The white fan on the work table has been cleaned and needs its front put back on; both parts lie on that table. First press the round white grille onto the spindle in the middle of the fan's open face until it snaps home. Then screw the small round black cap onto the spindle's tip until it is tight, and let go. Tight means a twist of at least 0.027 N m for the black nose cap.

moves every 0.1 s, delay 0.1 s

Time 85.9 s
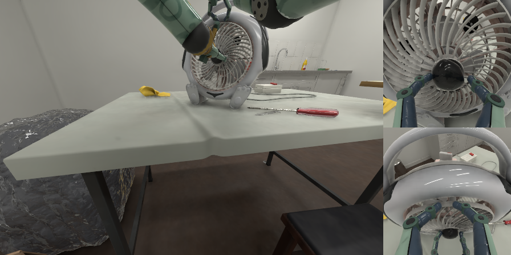C523 R523461382537558572590498456014t500487596i500512597e532474308 L520488375544514589575548455042t500529597i500476597e466456289 E490523

L500499498508503516500
Lt500486497i500524492
L500499498500500500500
hold
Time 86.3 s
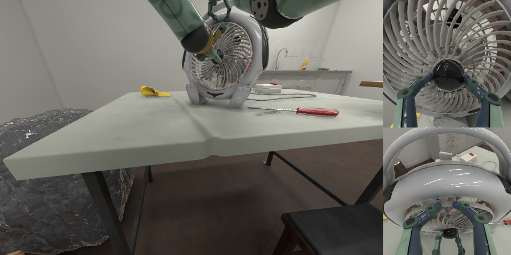C523 R523461382537558572590498456014t500487596i500512597e532474308 L520488375544514589562567458038t500526596i500477596e468455288 E490523

L500500497500500500500i500524492
hold
L500499498
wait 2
Lt500493499i500513497
Lt500501500i500501500
Lt500502500i500498500
Lt500504500i500496500
Lt500509500i500490500
Lt500506500i500489500
Lt500504500i500493500
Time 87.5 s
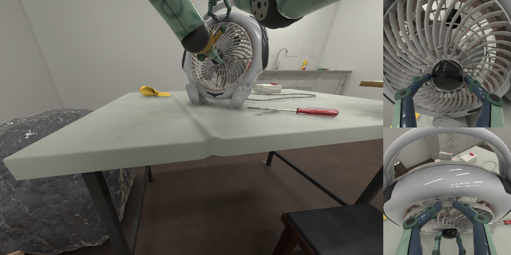C523 R523461382537558572590498456014t500487596i500512597e532474308 L520488374544514589562567458052t500533596i500470597e468455288 E490523

Li500498500
hold
Ri500500501
L499499498495498489500
L499499498485495470500
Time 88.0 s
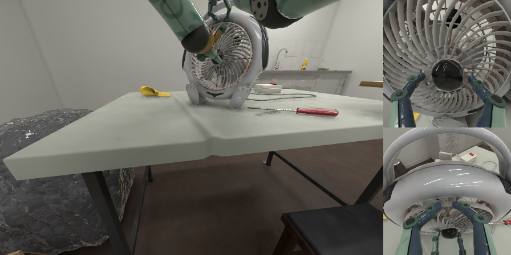C523 R523461382537558572590498456014t500487596i500512597e532474308 L520488374544514589566561457058t500535596i500466597e467456289 E490523

R499502499 L499499499478493456500
Ri500501500 L499499499476492451500
L499499498476492451500
R500501499 L500499498476492452500
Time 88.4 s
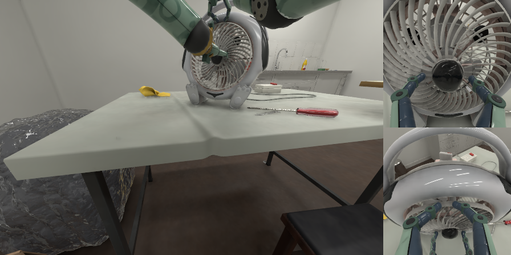C523 R523461382537558572590498456014t500487596i500512597e532474308 L520488374544514589590499456058t500535596i500466597e462460291 E490523

L500499499481494462500
L499499499491497482500
L499499498498500496500
hold
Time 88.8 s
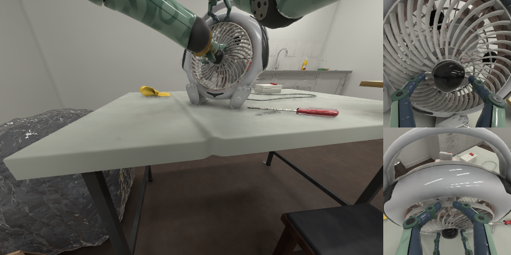C523 R523461382537558572590498456015t500487596i500513597e532474308 L520488374544514589581452467058t500535596i500466597e458467292 E490523

hold
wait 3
R499502498 Lt500494500i500504500
hold
R500501499i500499500 Li500504500
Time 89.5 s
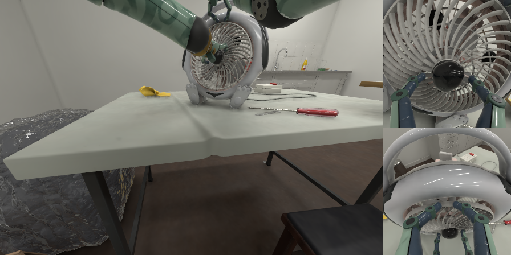C523 R523461382537558572590498456015t500487596i500513597e532474308 L520488374544514588582452467057t500534596i500466597e458467292 E490523

Rt500500501 Li500505500
hold
Lt500504500i500505500
Li500505500
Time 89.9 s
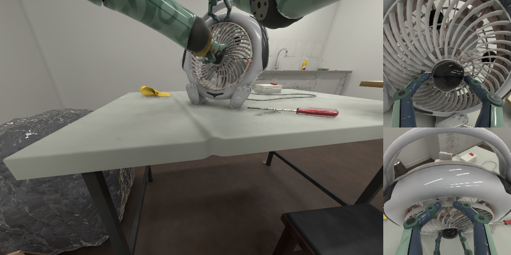C523 R523461382537558572590498456015t500487596i500513597e532474308 L520488374544514588582452467047t500529596i500472597e458467292 E490523

Ri500499500 Li500505500
Li500505500
Li500505500
Lt500494500i500506499
L500499499t500489500i500513497
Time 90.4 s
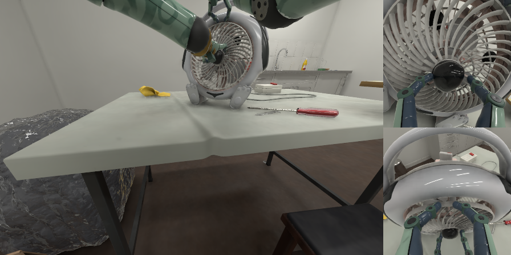C523 R523461382537558572590498456015t500487597i500512597e532474308 L520488374544514588582452467046t500533596i500476597e458467292 E490523

Lt500484498i500521493
R500501498t500501499 Lt500487498i500521493
Lt500485497i500524492
hold
L500499498505501509500
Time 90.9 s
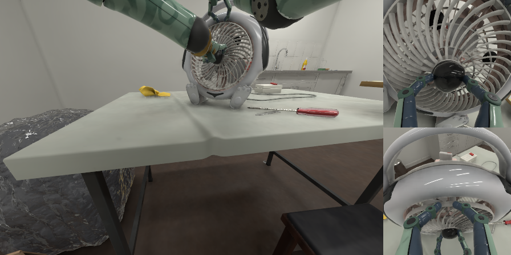C523 R523461382537558572590498456014t500488596i500512597e532474308 L520488374544514588582452467037t500526596i500478596e458467292 E490523

L500499498513504525500i500523492
Rt500499501 L500499498519506537500
L500499498521507541500
Ri500499501 L500499498519506539500
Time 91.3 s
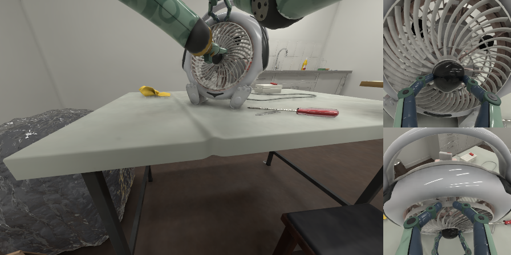C523 R523461382537558572590498456014t500488596i500512597e532474308 L520488374544514589589504455037t500526596i500478597e461461291 E490523

L500499498517506534500
L500499498516506531500
Ri500498500 L500499498515505530500
Rt500498500 L500499498512503523500e509498499
